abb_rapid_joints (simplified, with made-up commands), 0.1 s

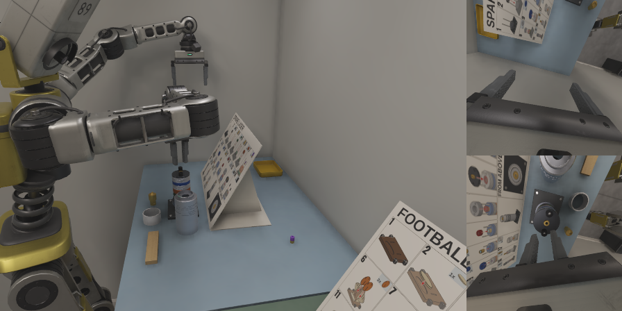R joints 95 12 -92 97 -86 89 166, 394 19 1031, 0 0 -100, -99 -13 0, 25. L joints 129 25 -128 48 -52 101 -91, 547 281 1241, 0 0 -100, -96 27 0, 110. Torso joints 467. Base. Camera 87 -863 1397, 47 81 -35, 87 -50 1
T_ROB_R: MoveAbsJ [94.8,12.4,-91.6,96.5,-85.5,88.7,166.4], v10, fine, tool0;
T_ROB_R: g_MoveTo 25.3;
T_ROB_L: MoveAbsJ [129.0,25.5,-127.7,48.0,-52.4,100.9,-91.5], v10, fine, tool0;
T_ROB_L: g_MoveTo 110.0;
Set_torso [466.5];
Set_base [0.0,0.0,0.0];

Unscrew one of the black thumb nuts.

T_ROB_R: MoveAbsJ [94.4,12.4,-91.9,96.6,-86.0,88.4,165.4], v20, fine, tool0;
T_ROB_L: MoveAbsJ [129.0,25.5,-127.7,47.9,-52.4,101.0,-91.5], v10, fine, tool0;
